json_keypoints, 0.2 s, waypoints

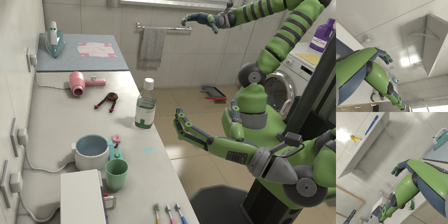R 280 -393 388, 57 81 -11, 82 -57 7, 118, tips 15 -28 141, 23 110 144, 6 110 144. L 519 175 375, -2 -99 15, -98 4 18, 118, tips 15 27 141, 23 -110 144, 6 -110 144. Camera 822 614 704, -35 -75 -56, -94 32 15
{"right": {"points": [211.0, -490.6, 401.4, 223.5, -353.9, 383.1, 336.5, -432.7, 392.3], "thumb": [15.1, -27.8, 140.8], "index": [23.1, 110.2, 143.8], "middle": [6.1, 110.4, 143.8]}, "left": {"points": [521.6, 293.4, 357.1, 451.6, 177.9, 387.2, 587.3, 171.7, 362.6], "thumb": [15.1, 27.5, 140.9], "index": [23.2, -110.2, 143.8], "middle": [6.1, -110.3, 143.7]}}

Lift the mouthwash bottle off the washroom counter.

{"right": {"points": [244.6, -479.8, 410.6, 252.5, -350.6, 361.5, 364.9, -430.7, 362.6]}, "left": {"points": [521.4, 293.5, 357.6, 451.3, 178.0, 387.7, 587.1, 171.7, 363.1]}}
